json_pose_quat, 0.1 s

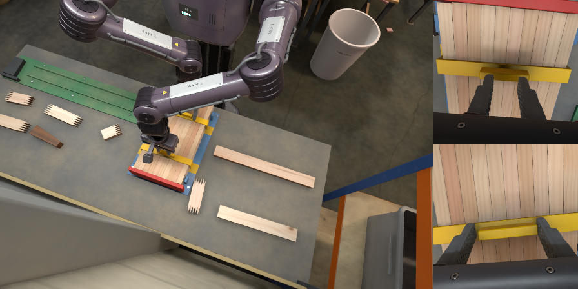R 318 3 87, 25 -2 -97, 0 -100 2, 76. L 497 -1 118, 0 0 -100, 0 -100 0, 30. Base. Camera 745 230 933, -38 -7 -92, -32 94 6
{"right": {"position": [0.318, 0.003, 0.087], "rotation": [0.008, 0.992, 0.000, 0.124], "gripper": 0.076}, "left": {"position": [0.497, -0.001, 0.118], "rotation": [0.001, 1.000, -0.001, 0.000], "gripper": 0.030}, "base": [0.000, 0.000, 0.000]}

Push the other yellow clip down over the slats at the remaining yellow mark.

{"right": {"position": [0.318, 0.004, 0.086], "rotation": [0.002, 0.992, -0.002, 0.124], "gripper": 0.088}, "left": {"position": [0.495, 0.007, 0.137], "rotation": [-0.001, 1.000, -0.001, 0.003], "gripper": 0.070}, "base": [0.000, 0.000, -0.001]}
